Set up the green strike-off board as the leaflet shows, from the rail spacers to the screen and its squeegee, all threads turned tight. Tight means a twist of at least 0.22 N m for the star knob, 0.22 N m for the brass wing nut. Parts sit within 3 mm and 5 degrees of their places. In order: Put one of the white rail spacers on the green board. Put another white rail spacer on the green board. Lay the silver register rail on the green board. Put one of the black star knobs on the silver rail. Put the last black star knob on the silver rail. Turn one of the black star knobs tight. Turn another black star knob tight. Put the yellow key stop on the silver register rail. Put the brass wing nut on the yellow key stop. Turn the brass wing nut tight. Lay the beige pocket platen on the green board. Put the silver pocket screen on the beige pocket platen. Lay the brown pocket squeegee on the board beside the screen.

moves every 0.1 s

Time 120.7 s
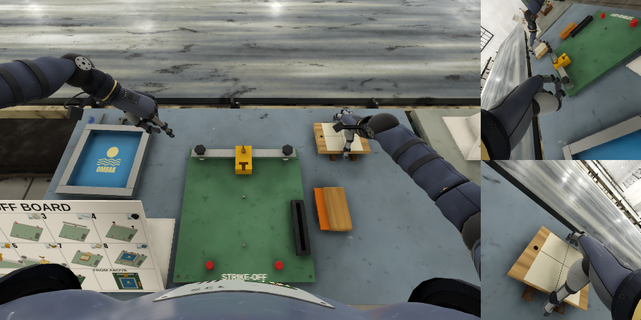C560 R588670367498600500501500600096t515469611i521625611m504625612r488626609l470621588e611603268 L437638351500600500400500504000t533422594i529390621m505460564r490462559l478462555e384557291 E502560

R500500500
Rt500503502i500496503m500496503r500496503l501498502
Rt500504503i500495504m500496504r500495504l501497503
Ri500495504m500496504
Rt500503502i500495504m500495504r499495504l501498503
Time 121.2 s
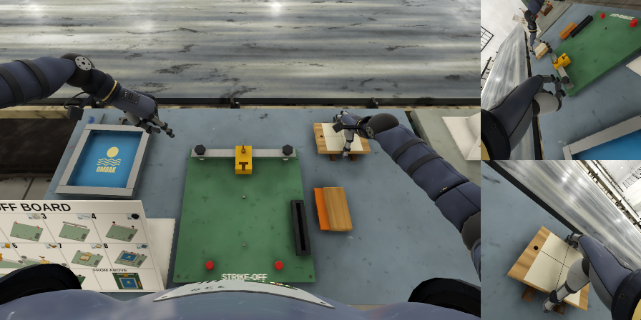C560 R588670367498600500501500600096t515472614i521620615m504621616r488621613l471618591e610603268 L437638351500600500400500504000t533422594i529390621m505460564r490462559l478462555e384557291 E502560

Ri500495504m500494504r499495504l501497503
Rt500502501i500494504m500494504r500495504l500497503
Rt500502502i500493504m500495504r500494503l500495505
Rt500503503m500495503r500494503l500495504
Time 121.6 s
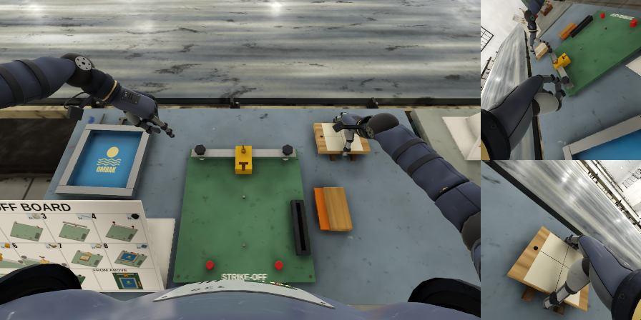C560 R588670367498600500501500600096t515475616i521614620m504614621r487614617l472613596e610603268 L437638351500600500400500504000t533422594i529390621m505460564r490462559l478462555e384557291 E502560

Rt500504502i500499500m500494503r500494503l500495504
Rt500504502m500494503l500496503
Rt500501500i500499500m500499500r500501500l500495503
Rt500508503i500494503m500497500r500499500l500495503
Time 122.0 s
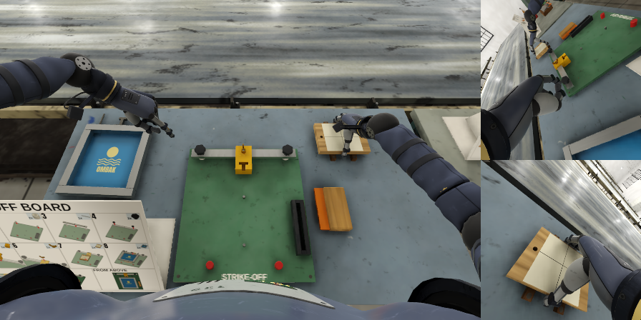C560 R588670367499600500501500600096t515478617i521613619m504612623r487612619l472607601e610603268 L437638351500600500400500504000t533422594i529390621m505460564r490462559l478462555e384557291 E502560

Rt500518505i500488504m500494500r500497501
Rt500525507i500485505m500491501r500495502
Rm500490502
Rr500494502
hold
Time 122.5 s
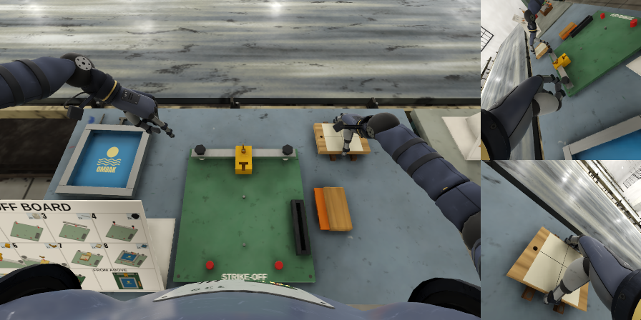C560 R589670367499600500501500600096t515481619i521612620m504612623r487612619l472604602e611603268 L437638351500600500400500504000t533422594i529390621m505460564r490462559l478462555e384557291 E502560

R500499500
R500495501
R500489501
R500482501t498521505i500485505
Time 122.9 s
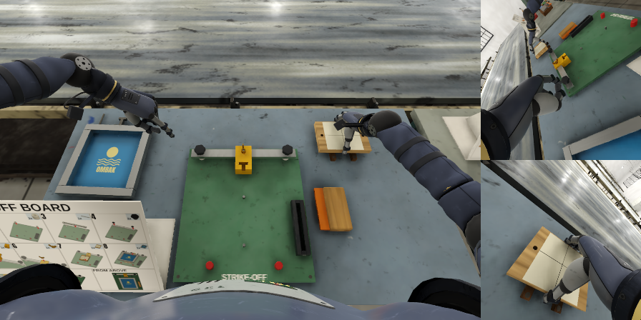C560 R589667367499600500501500600096t517481620i521613620m504612623r487612619l472604602e611602267 L437638351500600500400500504000t533422594i529390621m505460564r490462559l478462555e384557291 E502560

R499483500
R500487500t497521505r501494502
R500493500
R500497500
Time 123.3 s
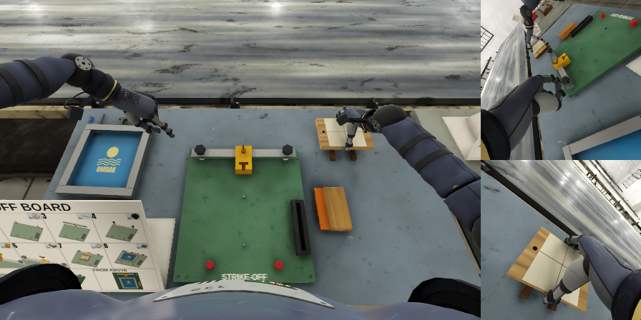C560 R588663367499600500501500600096t516481620i521612620m504611623r488612619l472604602e613601267 L437638351500600500400500504000t533422594i529390621m505460564r490462559l478462555e384557291 E502560

Rt496521504
hold
hold
Lt500507509i499500501m500501505r500501501
Lt497527524i496502502m500501523r500504512l501502503
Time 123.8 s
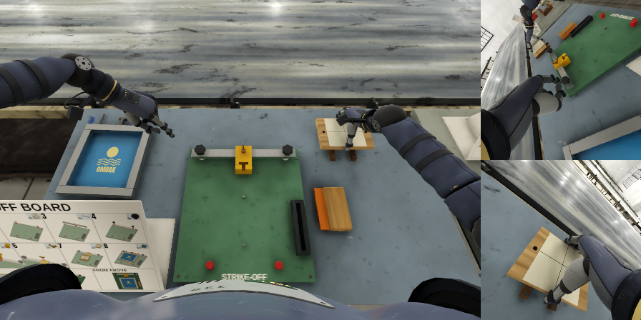C560 R589663367499600500501500600096t516482620i521613620m504612623r488612619l472604602e613601267 L437638351500600500400500504000t533425598i528390622m505461566r490463559l478463555e384557291 E502560

Lt490564532i494503502m499474553r499492544l502503526
Lt487575522i493504502m499441555r498458561l498480550
Rt496519504i500484505m501489502r501493502 Lt487559508m499442537r498430548l493441546
Lt490536497m499461511r498437521l491434524
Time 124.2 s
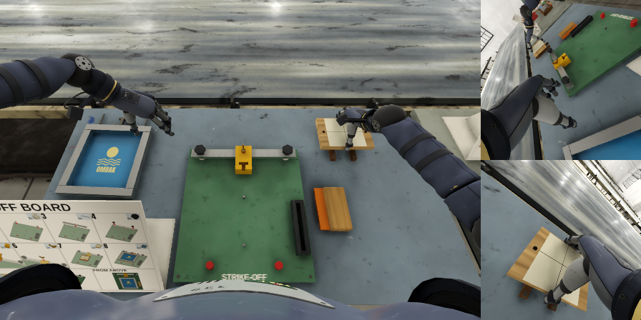C560 R589663367498600500501500600096t516481620i521613620m505612623r488612619l472604602e613601267 L437638351500600500400500504085t519500626i521393624m504408626r488415623l474429609e384557291 E502560

Lt494517496m500481500l497452499
Lm500489499r499488498l500483495
Lr500497499l501492496
Lt500499501i500501501m500500499r500500499l500499499
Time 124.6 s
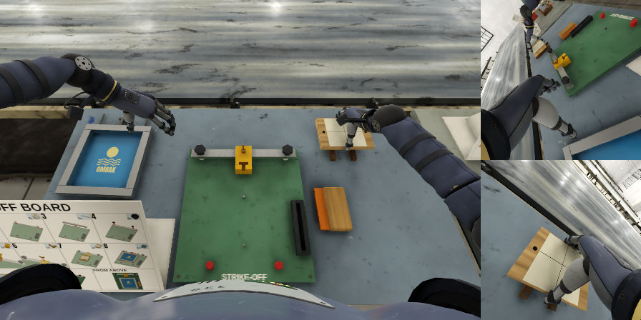C560 R589663367498600500501500600096t515481620i522613620m505612623r488612619l472604602e613601267 L437638351500600500400500504096t515512623i521394624m504394625r487393622l472398604e384557291 E502560

R495496496500498500500 L497503499500500501500t500490501i500509501m500510500r500509500l500507503
R488493490500494500500 L492508498500500503500t500488501i500512501m500513500r500512500l500507504
R479488481500488500500 L485516497500500505500t500487501i500514501m500513501r500512500e500499499
R469483472500483500500t496518504i499484505m500488502r500492502 L478523496500500507500i500512500m500512500r500511500l500508503
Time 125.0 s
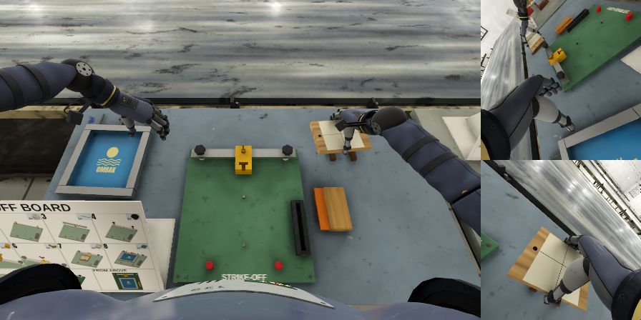C560 R581659361498600500487500599096t515481620i522613620m505612623r488612619l472604602e615600264 L432644350494600500400494504075t515498627i521408626m504408625r487406622l472404607e384558291 E502560

R462482466499480500500e516488489 L474526495501501509500i500512500m500512500r500512500
R460483465499479500500 L473527494501501509500t500498498i500510500m500511500r500512500l501509502
R460486466500478500500 L475527495501500509500t500492499i500505500m500505500r500505500l501508501
R460492465499478501500 L477529495500500508500t500490500i500503500m500503500r500504500l500506500
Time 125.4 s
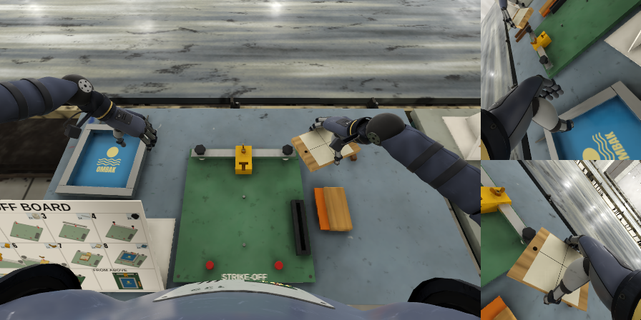C560 R564653346499600500456500590096t515481620i521612620m504611623r487611619l472604602e621595260 L420656348481598501402481505058t515492624i521419625m504419625r487418622l473416609e384560291 E502560

R460497465499479501500 L485521497500500505500i500505499m500503499l500504500
R460499466499479500500 L494509499t500498500i500501500m500501500
R460500466499478500500 Lt500494500i500503500m500502500
R460500465500478501500 L500499499t501484498i500507500m500504500
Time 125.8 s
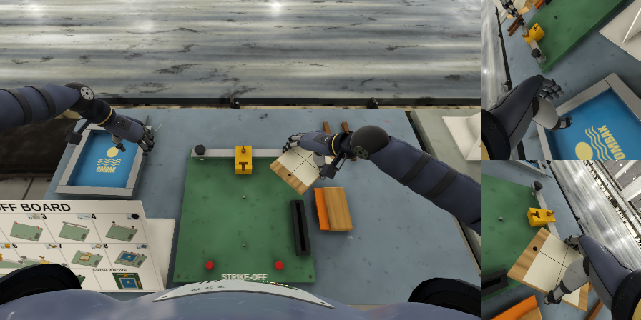C560 R546653331499600499430501571096t515481620i521612620m504611623r487611619l472604602e621596259 L417660348478598501403478505048t515485624i521422625m504421625r487420622l473418609e385563291 E502560

R461500465500479501500 Lt500499500i500499500m500499500
R461500466499479500500t496517504r501493502 L500500500500500501500m500498500
R460501467499479500500 L500500500
R460504466499479501500
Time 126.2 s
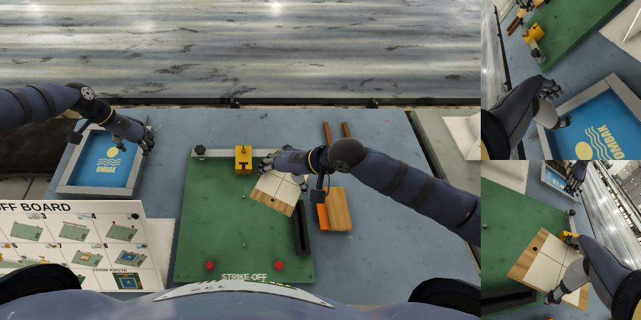C560 R529653316500600498411501545096t515481619i521612621m504611623r488611619l472604602e617599262 L417660348477597501403477505049t515485624i521421625m504421625r487420622l473418609e385563291 E502560

R460507465500478501500
R460509466500479500500
R462512467499480500500
R463515468499480500500
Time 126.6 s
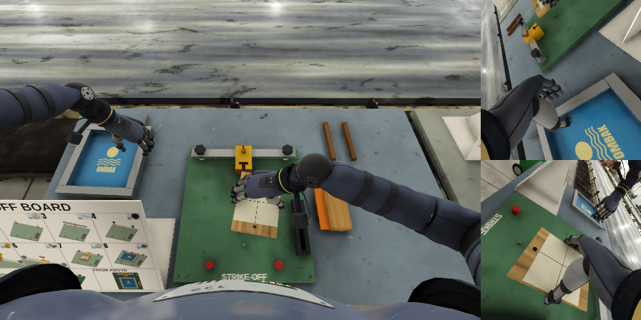C560 R512659301500600497401501514096t515481619i521612621m504611623r488611619l472604602e608605267 L417660348477597501403477505050t515485624i521421625m504421625r487420622l473418609e385563291 E502560

R470516474500484500500
R481514484500490501500
R491509492500495501500
R498503496500498500500t497516504r500493502
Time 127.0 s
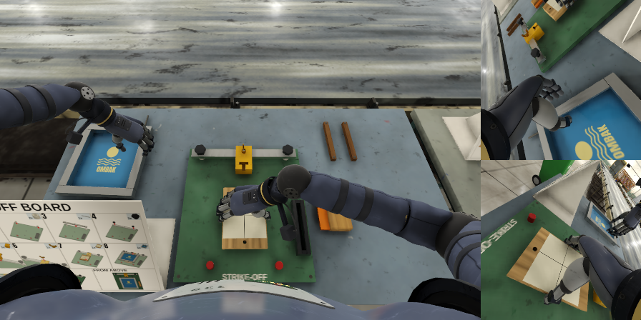C560 R504664294500600497400500500096t515481619i521612621m504611623r488611619l472604602e601610269 L417660348477597501403477505050t515485624i521421625m504421625r487420622l473418609e385563291 E502560

hold
hold
R500499501 L500501500
R499500501499501501500 L500506500e503501503
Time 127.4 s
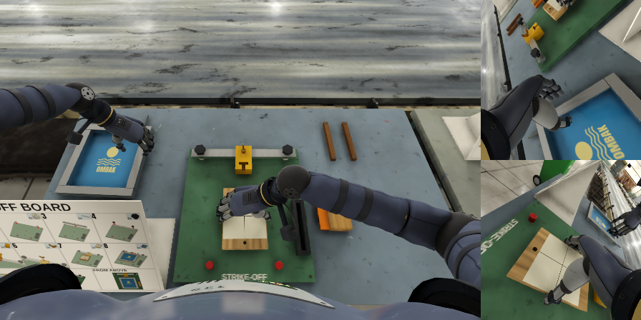C560 R504664294501600497400501500096t515480619i521612621m504611623r487611619l472604602e601610269 L417660348477597501403477505050t515485624i521421625m504421625r487420622l473418609e385563291 E502560

R499501501499502501500 L500513500e505505504
R500502500 L501521499e507512504
R500503500 L500527499501500499500e508518504
R500506500 L500522500
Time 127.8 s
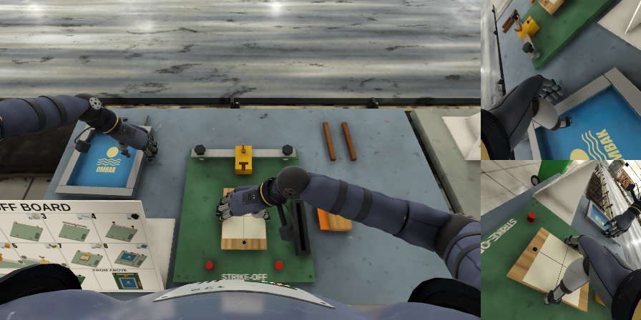C560 R504665294500600496400500501096t515480619i521612621m504611623r487611619l472604602e601610268 L417670347478598501403478505050t515485624i521421625m504420625r487420622l473418609e388567293 E502560

R500509499 L500514500t500495500i500504500m500504500r500504500l500504500
R500509499 L501506500t500488500i500512500m500512500r500512500l500512500
R501510499 L499504499t500488500i500512500r500512500l500512500
R501510500t498517504i499486504 Lt500489500i500511500m500512500r500513500l500511500
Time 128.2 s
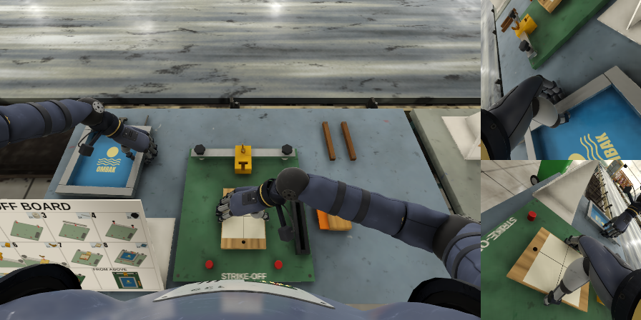C560 R503667295499600497400499501096t514479619i521611621m504610623r487611619l472604602e600611269 L417672348478598502402478505029t515475625i521432625m504431625r487431622l473430609e389570294 E502560

Rt501525506m500492501r500497501 Lt500495500i500508500m500509500r500509500l500508500
Lt501494498i500500499m500499499r500503500l500502500
R501510499 Lt502483494i500505498m500500498
Lt503471488i500511495m500503497
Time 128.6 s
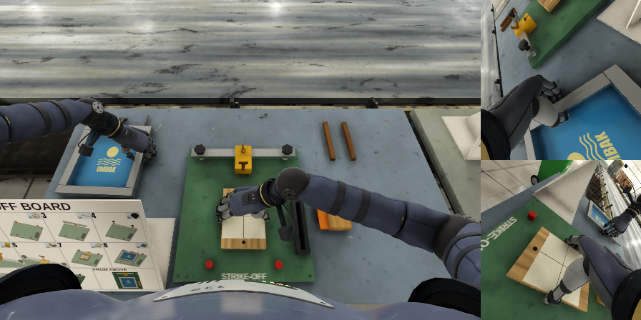C560 R503667295499600497400499501096t515480619i521612620m504611623r487611619l472604602e600611269 L417672348478598502403478505023t515472624i521435624m504433624r487434622l472433609e389570294 E502560

Lt503472489i500513496m500505498r500502499
Lt503472489i499516495m500508498r501507498l500503500
Lt502473490
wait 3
L499501501500500501500
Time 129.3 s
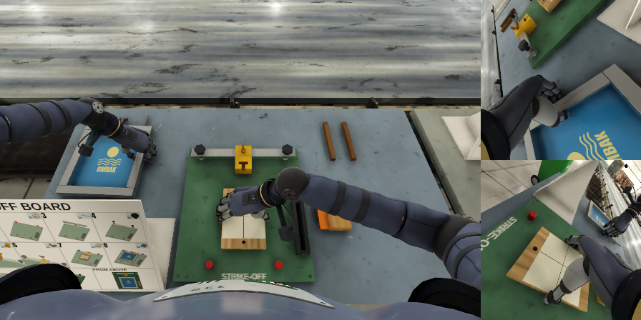C560 R503667295499600497400499501096t515480619i521612620m504611623r487611619l472604602e600611269 L417672348478598502402478505022t515471624i520435624m504434624r488435622l472436609e389570294 E502560

hold
hold
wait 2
L499500501500501502500
L500499501500502504500
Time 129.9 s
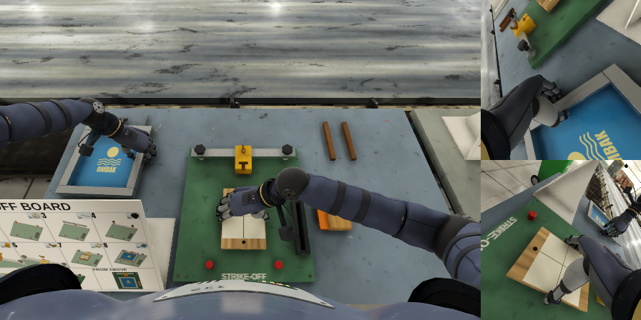C560 R503667295499600497400499501096t515480619i521612620m504611623r487611619l472604602e600611269 L417672348477597502403477506022t515471624i520435624m504434624r488435622l472436609e389570294 E502560

L501498502500502506500
L501495502500503508500
L501489501500503508500
L501484501501502506500
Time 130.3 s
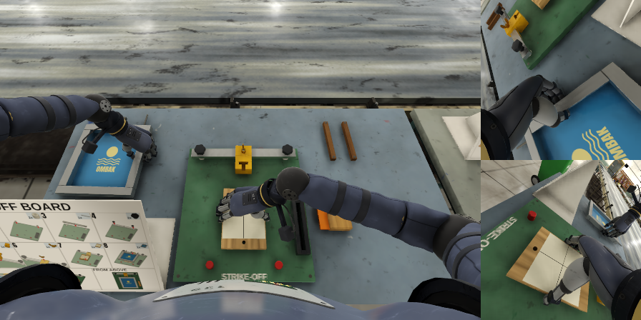C560 R504667295499600497400499501096t515480619i521612620m504611623r487611619l472604602e600611268 L417670348468595503406468510023t517473624i520435624m504435624r488437621l472436609e390566296 E502560

L500485501t501470488i500514496r500503499
L500487501500500502500
L500492501
Le502495504
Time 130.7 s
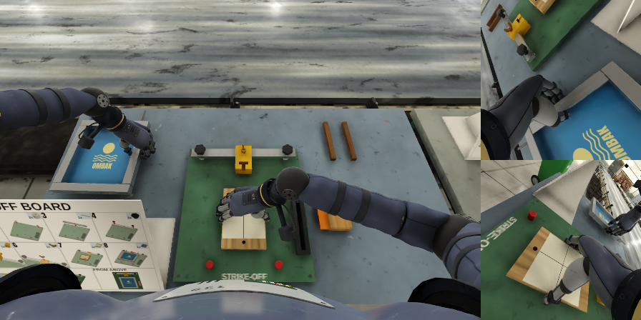C560 R504667295499600497400499501096t515480619i521612620m504611623r487611619l472604602e601611269 L417665348467594504406466510022t517473624i520435624m504436624r488438621l472436609e388563295 E502560

L500499501500500503500
Lt500470488
hold
hold
